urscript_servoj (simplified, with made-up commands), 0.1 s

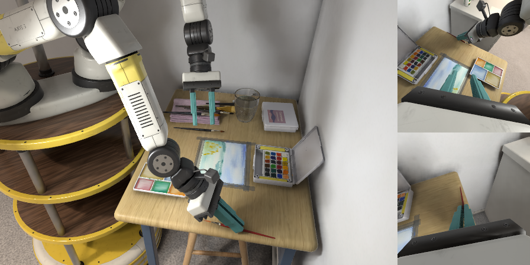R joints -39 68 -17 93 152 23 26, 699 232 18, 55 44 -71, 63 -78 0, 6. L joints 67 20 20 142 83 24 21, 431 315 150, 54 -30 -79, -49 -87 0, 40. Camera 1018 -107 665, -65 45 -61, 57 82 0
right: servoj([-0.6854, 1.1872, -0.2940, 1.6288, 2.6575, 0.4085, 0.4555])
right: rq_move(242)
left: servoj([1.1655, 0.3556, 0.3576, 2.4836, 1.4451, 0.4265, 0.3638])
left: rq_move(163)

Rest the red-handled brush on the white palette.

right: servoj([-0.6863, 1.1838, -0.2939, 1.6309, 2.6570, 0.4072, 0.4558])
right: rq_move(255)
